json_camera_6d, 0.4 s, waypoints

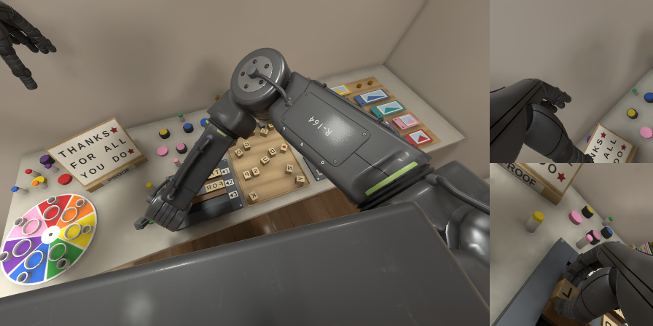R -192 99 573, 2 47 88, -33 -83 45, 22, tips 12 22 104, 20 56 106, 5 57 105, -8 36 47, -18 35 42. L -345 -167 314, 0 48 88, 22 86 -47, 81, tips 13 10 103, 18 -89 104, 3 -90 105, -11 -90 102, -24 -88 86. Base. Head -13 61. Camera 590, 0 -48 -88
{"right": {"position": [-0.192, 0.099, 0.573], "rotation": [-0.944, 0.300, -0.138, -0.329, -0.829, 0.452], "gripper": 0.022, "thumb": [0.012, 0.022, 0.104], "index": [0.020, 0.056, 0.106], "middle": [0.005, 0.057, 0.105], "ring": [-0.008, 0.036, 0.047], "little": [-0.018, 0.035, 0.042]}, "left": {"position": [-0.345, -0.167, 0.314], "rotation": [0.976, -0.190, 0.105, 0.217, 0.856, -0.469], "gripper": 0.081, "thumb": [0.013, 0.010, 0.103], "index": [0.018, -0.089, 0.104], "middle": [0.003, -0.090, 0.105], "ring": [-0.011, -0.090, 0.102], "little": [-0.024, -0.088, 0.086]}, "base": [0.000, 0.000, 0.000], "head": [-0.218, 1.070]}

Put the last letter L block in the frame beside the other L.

{"right": {"position": [-0.192, 0.101, 0.576], "rotation": [-0.944, 0.300, -0.141, -0.331, -0.829, 0.451], "gripper": 0.007, "thumb": [0.014, 0.033, 0.102], "index": [0.019, 0.051, 0.104], "middle": [0.005, 0.052, 0.104], "ring": [-0.008, 0.035, 0.047], "little": [-0.018, 0.035, 0.043]}, "left": {"position": [-0.345, -0.167, 0.314], "rotation": [0.976, -0.189, 0.106, 0.217, 0.857, -0.468], "gripper": 0.081, "thumb": [0.013, 0.010, 0.103], "index": [0.018, -0.089, 0.104], "middle": [0.003, -0.090, 0.105], "ring": [-0.011, -0.090, 0.102], "little": [-0.024, -0.088, 0.086]}, "base": [0.000, 0.000, 0.000], "head": [-0.218, 1.069]}
